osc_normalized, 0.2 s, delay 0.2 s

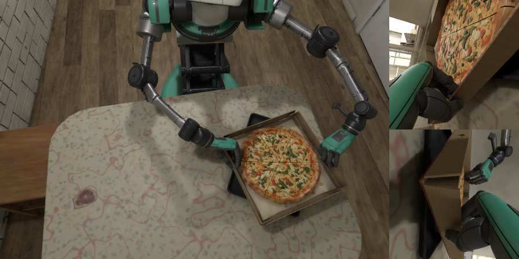R 743 43 807, 70 32 -64, -32 94 12, 0, tips 16 37 124, 21 48 125, 3 50 123, -13 49 121, -28 49 109. L 752 397 808, 49 10 -86, -31 95 -7, 0, tips 15 -37 124, 25 -48 124, 4 -49 125, -13 -50 121, -27 -49 109. Camera 1021 -135 1725, -42 4 -90, 7 100 1

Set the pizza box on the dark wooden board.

[-0.001, -0.001, -0.003, 0.000, 0.000, 0.000, 1.00, 0.000, 0.000, 0.000, 0.000, 0.000, 0.000, 0.000, 0.000, 0.000, 0.000, 0.000, 0.000, 0.000, 0.000, 0.000, 0.000, 0.001, 0.000, 0.000, 0.000, 0.000, 0.99, 0.000, 0.000, 0.000, 0.000, 0.000, 0.000, 0.000, 0.000, 0.000, 0.000, 0.000, 0.000, 0.000, 0.000, 0.000]
